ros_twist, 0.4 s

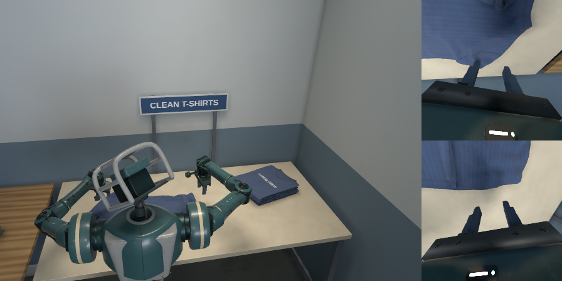R 573 -325 944, 21 -1 -98, 93 30 20, 49. L 615 218 944, 50 -2 -86, 26 96 13, 51. Base. Camera -916 -43 2045, 87 -19 -46, -19 -98 3

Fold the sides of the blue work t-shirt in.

right_twist: {linear: {x: 0.000, y: 0.001, z: 0.001}, angular: {x: 0.00, y: 0.00, z: 0.00}}
right_gripper: {position: 0.049}
left_twist: {linear: {x: 0.000, y: 0.000, z: 0.000}, angular: {x: 0.00, y: 0.00, z: 0.00}}
left_gripper: {position: 0.051}
cmd_vel: {linear: {x: 0.173, y: -0.053}, angular: {z: 0.000}}
